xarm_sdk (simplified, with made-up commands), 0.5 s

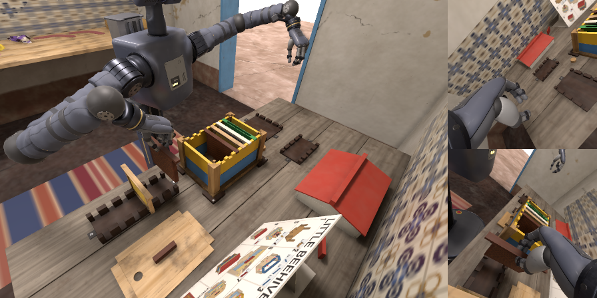R 291 -334 206, 0 0 -100, 32 95 0, 11, tips 15 34 124, 24 60 126, 6 61 125, -9 40 58, -21 39 53. L 520 379 298, 0 0 -100, -82 57 0, 21, tips 15 -29 124, 23 -65 125, 7 -65 125, -10 -40 66, -21 -39 59. Base. Camera 667 -678 635, -31 67 -67, 89 45 4
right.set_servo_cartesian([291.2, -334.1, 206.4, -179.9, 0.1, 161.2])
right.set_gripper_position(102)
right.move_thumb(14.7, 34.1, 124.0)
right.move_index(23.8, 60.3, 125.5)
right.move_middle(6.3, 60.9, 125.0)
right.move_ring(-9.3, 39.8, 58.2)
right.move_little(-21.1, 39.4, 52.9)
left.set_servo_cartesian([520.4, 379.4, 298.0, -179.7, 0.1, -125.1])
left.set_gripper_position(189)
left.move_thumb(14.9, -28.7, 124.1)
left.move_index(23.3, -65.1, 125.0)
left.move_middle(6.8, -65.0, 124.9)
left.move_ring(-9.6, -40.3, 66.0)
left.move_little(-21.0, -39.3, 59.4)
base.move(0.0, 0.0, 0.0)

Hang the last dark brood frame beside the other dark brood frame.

right.set_servo_cartesian([338.0, -267.3, 289.0, -180.0, 0.0, 161.2])
right.set_gripper_position(0)
right.move_thumb(15.9, 45.5, 120.6)
right.move_index(22.7, 53.9, 123.6)
right.move_middle(6.0, 55.4, 122.9)
right.move_ring(-10.3, 41.3, 56.7)
right.move_little(-20.9, 40.1, 52.0)
left.set_servo_cartesian([520.6, 379.8, 297.7, -179.7, 0.1, -125.1])
left.move_thumb(15.0, -28.9, 124.1)
left.move_middle(6.7, -64.7, 124.8)
left.move_ring(-9.6, -40.3, 66.1)
left.move_little(-20.8, -39.3, 59.5)
